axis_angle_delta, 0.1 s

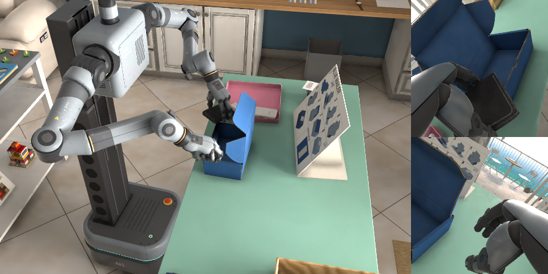R 482 -245 973, 4 22 -97, 97 22 10, 44, tips 16 17 124, 26 77 125, 6 77 124, -13 40 67. L 425 101 908, 0 -1 -100, -84 54 0, 83, tips 16 0 124, 28 -99 125, 6 -99 125, -13 -42 56. Base. Camera 822 -1305 1985, -24 73 -64, 96 29 -2

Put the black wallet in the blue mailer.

right position: 0.0 0.0 0.0; gripper: 4.4; thumb: 0.0 0.0 0.0; index: 0.0 0.0 0.0; middle: 0.0 0.0 0.1; ring: 0.0 0.0 0.0
left position: 0.6 -4.8 -0.1; rotation: 0.00 0.00 1.00 11.6; gripper: 6.8; thumb: 0.3 -3.3 -0.2; index: -0.1 1.7 0.2; middle: 0.0 1.6 0.0; ring: 0.0 0.0 0.0
